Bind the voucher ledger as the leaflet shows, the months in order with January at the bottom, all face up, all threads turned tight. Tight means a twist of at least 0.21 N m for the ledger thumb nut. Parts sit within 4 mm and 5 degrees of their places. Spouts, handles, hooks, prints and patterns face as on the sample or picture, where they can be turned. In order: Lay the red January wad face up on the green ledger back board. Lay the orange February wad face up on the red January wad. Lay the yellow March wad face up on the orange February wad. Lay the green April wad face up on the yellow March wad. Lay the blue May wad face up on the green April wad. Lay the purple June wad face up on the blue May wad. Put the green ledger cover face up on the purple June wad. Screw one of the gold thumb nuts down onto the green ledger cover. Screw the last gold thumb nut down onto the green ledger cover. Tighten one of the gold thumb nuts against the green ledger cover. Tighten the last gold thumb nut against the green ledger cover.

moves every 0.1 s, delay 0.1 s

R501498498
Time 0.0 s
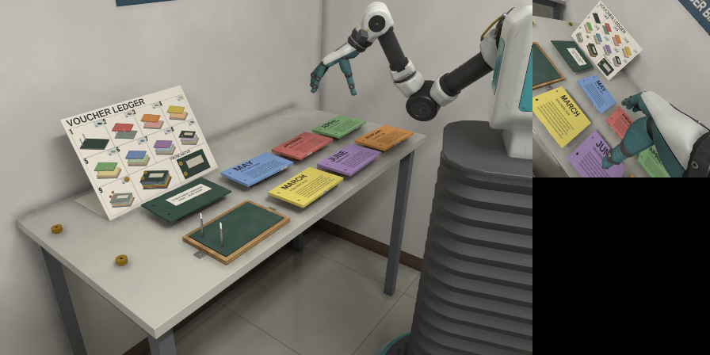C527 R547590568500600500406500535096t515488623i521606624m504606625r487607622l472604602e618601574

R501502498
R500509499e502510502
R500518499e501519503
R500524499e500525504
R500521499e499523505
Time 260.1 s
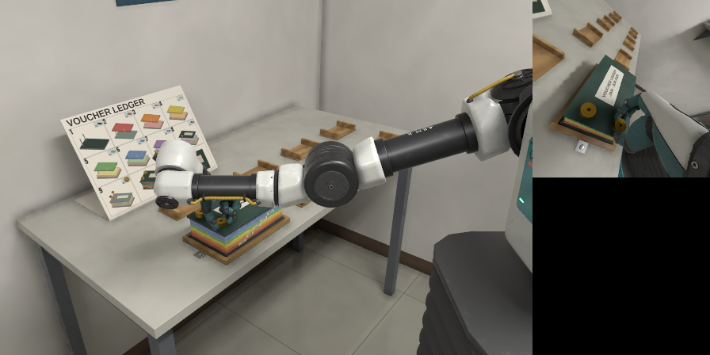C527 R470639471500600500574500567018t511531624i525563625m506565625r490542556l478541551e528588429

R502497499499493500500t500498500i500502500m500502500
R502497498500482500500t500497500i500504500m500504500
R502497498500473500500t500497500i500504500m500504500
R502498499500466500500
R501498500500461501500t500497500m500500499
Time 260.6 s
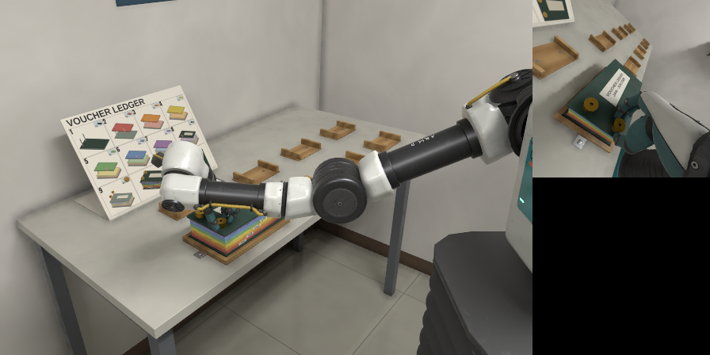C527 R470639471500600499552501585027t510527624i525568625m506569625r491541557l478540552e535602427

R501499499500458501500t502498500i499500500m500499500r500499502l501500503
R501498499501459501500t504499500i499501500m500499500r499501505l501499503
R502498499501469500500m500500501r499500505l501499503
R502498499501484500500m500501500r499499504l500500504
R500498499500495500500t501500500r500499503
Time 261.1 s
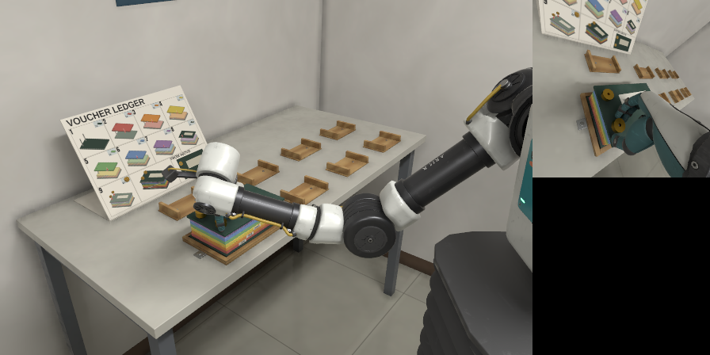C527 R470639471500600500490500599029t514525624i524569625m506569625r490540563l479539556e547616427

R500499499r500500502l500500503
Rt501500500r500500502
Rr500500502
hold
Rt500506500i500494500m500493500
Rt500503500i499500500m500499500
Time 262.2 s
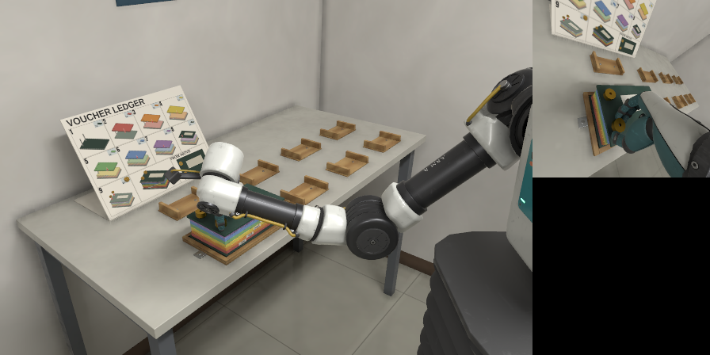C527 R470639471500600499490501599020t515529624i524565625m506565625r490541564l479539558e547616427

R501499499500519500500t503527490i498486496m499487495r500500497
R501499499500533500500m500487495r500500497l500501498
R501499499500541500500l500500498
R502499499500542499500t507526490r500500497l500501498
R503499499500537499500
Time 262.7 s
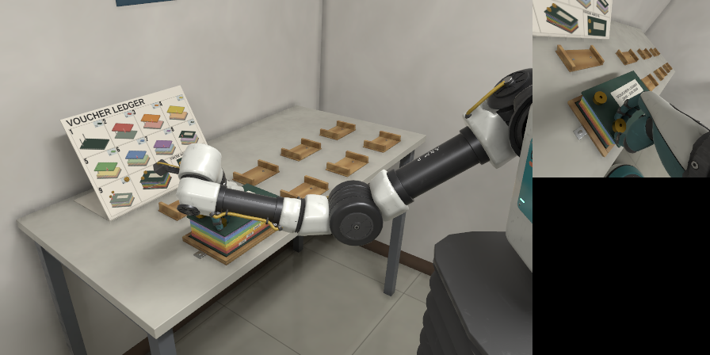C527 R469639471499600499543501590018t507531623i524562625m507565625r490541560l479540554e536603427

R503499498500533499500t514526491m499485494r500501497l500501498
R502498498500528500500t517526491l500501498
R502498499500517500500
R501498499500507500500t518525490i497487495r499501499l500501499
hold
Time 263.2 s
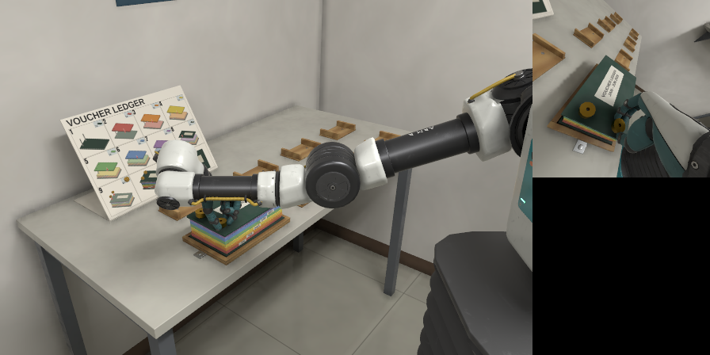C527 R470639471501600500574500568016t506532623i524563625m507563625r490542557l478542551e528588428

Rt520525490i497486495r499501499
hold
Rt511513497i498493498m499493498
R501498499500499501500t499500500i499500500m500499500
R501496499499493501500t499498500i500502500m500502500
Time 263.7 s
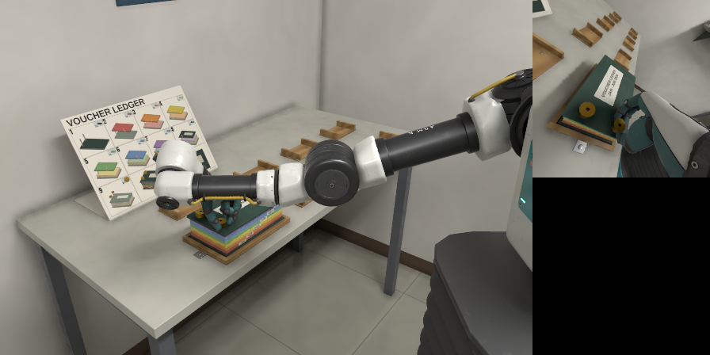C527 R470639471500600500573500568017t506532623i525564625m506564625r489542556l478542551e528588428

R501492499499482500500t500496500i500504500m500504500
R501487499500472500500t504492501i500507500m500507500r500499502l500499501
R502483499501465501500t507492501i499506500m500507500r501497503l501498505
R499485502500461501500t507495501i499503500m500504500r500498506l500499503
R492489507500459500500t505498501m500501500l501498505
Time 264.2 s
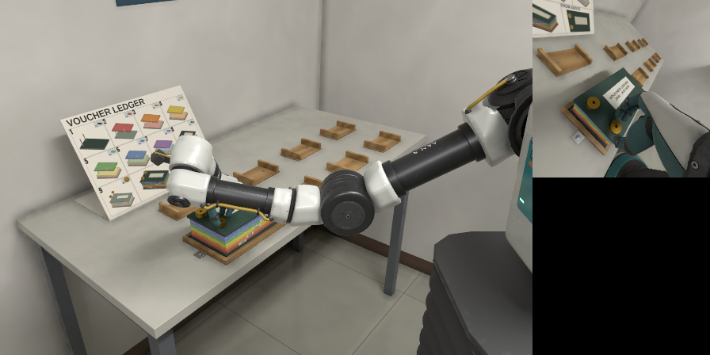C527 R470634471500600499531501595034t511523624i524572625m506572625r490540559l478540555e537606427

R486494512501459500500t503500501m500499500r500500503l501499504
R482497514501460500500t502500500r500500502
R480498515500460500500r500500502
R480498515500460501500t501500500r500500502l500500502
R483501513500462501500r500500502
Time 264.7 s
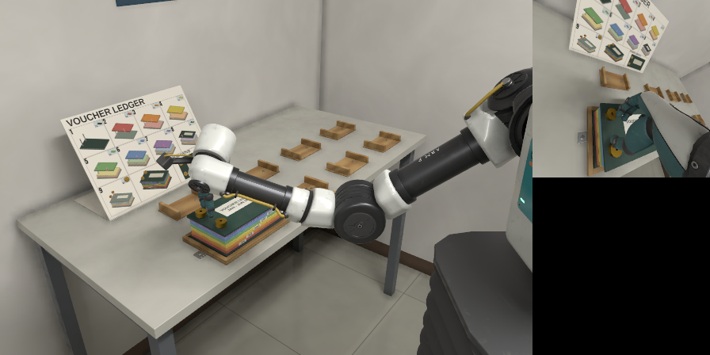C527 R460633479501600499460501592034t514523624i524571625m506571625r490540564l479539559e543611435

R487506510500466501500r500500502l500500501
R492511506500472501500
R497513502500481501500
R500510500500489500500
R501505498499495500500
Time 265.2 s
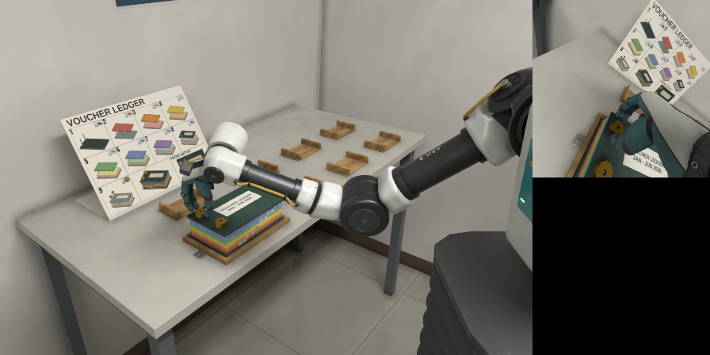C527 R456639482500600500425500566034t515523625i524571625m506571625r490540566l479539560e548613442

hold
hold
hold
Rt500511500i500488500m500488500
R502499499t501507499i500497500m500497499r500501500l500500499
R502500499t500504500i500496500m500496500l501500500
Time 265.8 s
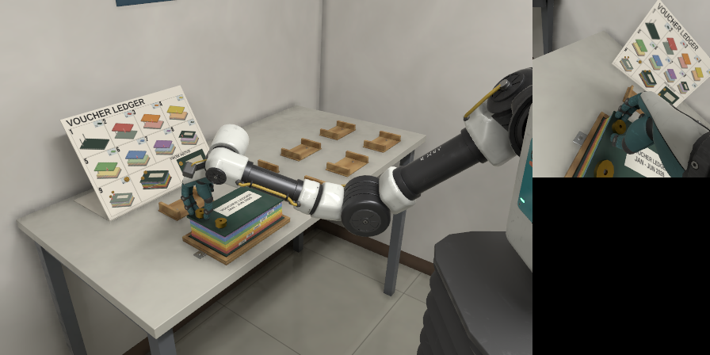C527 R456639482500600499424501565023t515527625i524564626m506565626r490540566l478539560e548614442

R502500499501501500500t501505499i499497499m500497499
Rt501516496i499491498m500490498r500500498l500500498
R501499499500504500500t502526491i498487496m499486495r500500497l500500497
R501499499500518500500t502526490i498487496
R501499499500534500500t503524492i498489497m499488495r500500497l501501497
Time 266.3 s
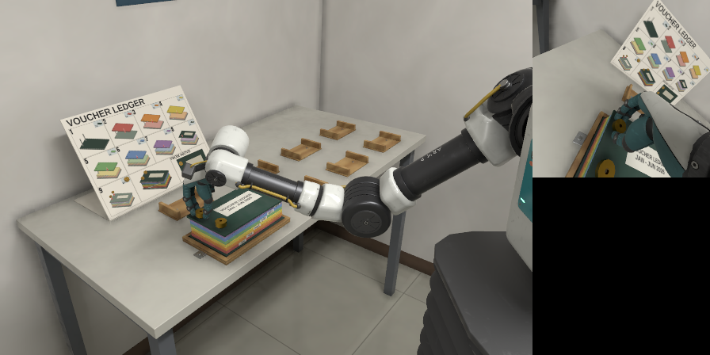C527 R456639482500600499436500577019t512529624i524562625m506565625r490540563l479539557e547613440

R501499499500543500500t504525491m500487495r500500497
R502499499500546499500t508528490i498488496m500485494l501501498
R503499499500541499500t509528489m499484493r500500497l500500498
R504499500500537499500i498490496l500500498
R504499499500531499500m498482492r500501497l500500498
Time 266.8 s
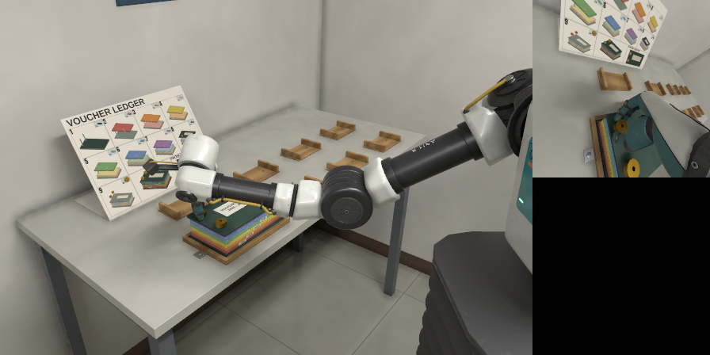C527 R456639482500600499498501600018t512530624i524561625m507566626r490540559l479540554e534599433

R505499499500518499500
R505499499t509526490r500501498l500501498
hold
hold
Rt506518495i499494498m498488496
R505498499499497500500t501504499i500498499m500497499
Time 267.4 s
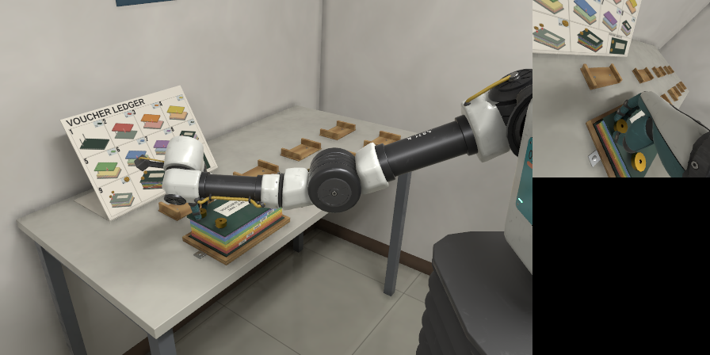C527 R456639482500600500513500599018t512530624i524561625m507567626r490541557l478541551e530593432

R505498499500485500500t500498500i500502500m500501500l500500501
R505498499500473500500t500497500i499504500m500503500
R504498499500465500500t499495500i499505500m500505500r500500501l500499501
R503498500500459500500t501495500i499506500m499504500r500498503l500500503
R501498500500455500500t502497500i499505500m499500499r500499506l501498505
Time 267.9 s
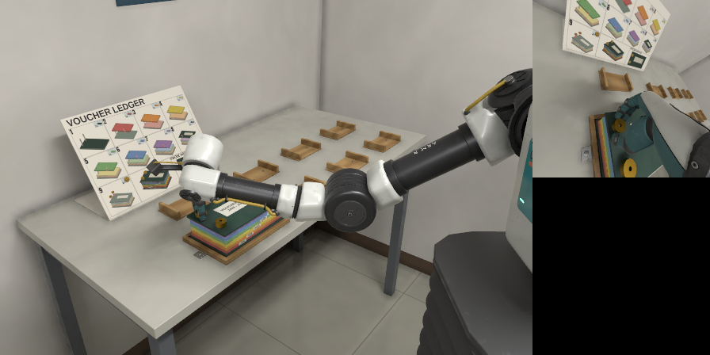C527 R457639482500600499466501594029t512525624i524567625m507571626r490541558l478541553e541608435

R501498500500455500500r500499504l500499504
R500498499500463501500i500500501r500499503l500500503
R500497498500480501500i500499500m500499500r500500502l500500502
R501497498500493501500r500500502
R501498498r500500502
